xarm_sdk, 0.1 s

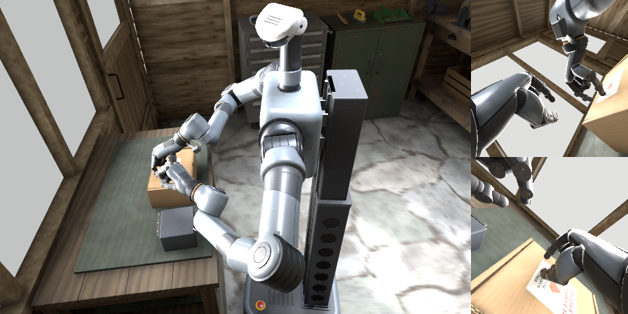R 500 23 127, 23 9 -97, 91 34 25, 10, tips 17 28 124, 25 65 125, 6 44 75, -13 41 66. L 451 137 198, 84 -22 -50, -36 48 -80, 10, tips 17 -28 124, 25 -65 125, 6 -44 75, -13 -41 67. Base. Camera 73 878 893, 14 -77 -62, -99 -12 -7
right.set_servo_cartesian([500.2, 23.1, 127.3, 165.5, -0.1, 110.5])
right.set_gripper_position(85)
right.move_thumb(17.2, 28.5, 123.8)
right.move_index(25.2, 65.5, 124.9)
right.move_middle(5.6, 43.8, 74.8)
right.move_ring(-13.2, 40.7, 66.3)
left.set_servo_cartesian([450.9, 137.2, 198.0, -121.8, 18.9, -115.7])
left.set_gripper_position(84)
left.move_thumb(16.7, -28.1, 123.6)
left.move_index(25.1, -64.6, 125.2)
left.move_middle(5.6, -43.8, 74.8)
left.move_ring(-13.1, -40.5, 66.7)
base.move(0.0, 0.0, 0.0)

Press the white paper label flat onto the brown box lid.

right.set_servo_cartesian([500.6, 16.6, 148.8, 165.3, 0.0, 110.5])
right.set_gripper_position(328)
right.move_thumb(17.1, 6.6, 123.4)
right.move_index(26.2, 78.4, 124.9)
right.move_middle(5.6, 43.8, 74.7)
right.move_ring(-13.2, 40.7, 66.4)
left.set_servo_cartesian([438.1, 151.5, 211.8, -121.9, 18.9, -115.8])
left.set_gripper_position(258)
left.move_thumb(16.7, -13.4, 123.6)
left.move_index(26.1, -79.4, 125.2)
left.move_middle(5.6, -43.8, 74.3)
left.move_ring(-13.2, -40.4, 66.4)
base.move(0.1, 0.0, 0.0)
